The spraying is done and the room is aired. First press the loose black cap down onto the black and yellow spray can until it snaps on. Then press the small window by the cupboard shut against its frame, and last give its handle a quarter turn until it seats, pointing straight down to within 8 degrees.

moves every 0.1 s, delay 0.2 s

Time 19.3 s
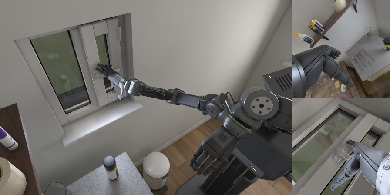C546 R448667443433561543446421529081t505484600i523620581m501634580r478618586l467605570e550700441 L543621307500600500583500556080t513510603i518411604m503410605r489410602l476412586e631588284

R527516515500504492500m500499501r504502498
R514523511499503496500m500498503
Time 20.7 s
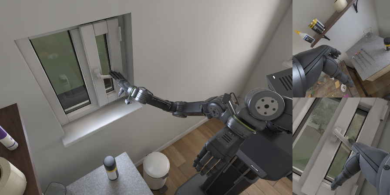C546 R454683442425558531469427560081t505484600i524625576m504634579r485624579l466606568e555718426 L546620306500600500583500556080t513510603i518411604m503410605r489410602l476412586e630588284

R474521482477501515500i493492510m496492510r496496505 L494501500
R473518481476501515500i492492509m496491510r498496505l507494507e486508463
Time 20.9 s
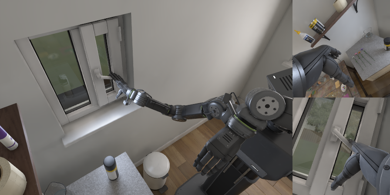C546 R452684440420553527477431568081t505484600i524624576m504632582r484624579l467606569e553720420 L546620306500600500583500556080t513510603i518411604m503410605r489410602l476412586e630588284

R472517480476500515500i493492509m496492509r499495507l507494507
R470515479476500515500i494492510m496493508r500493508l507494507
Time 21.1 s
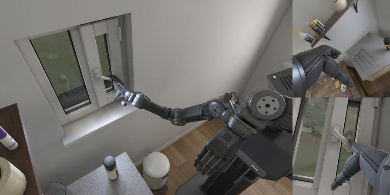C546 R449685438415548522484436575081t505484600i522624577m504632583r484624579l467605569e552722414 L546620306499600500583500556080t513510603i518411604m503410605r489410602l476412586e630588284

R470513478476499515500i497491509m497493507r502492510
R470509477477498515500i501491509m498495505r502495506l506493507
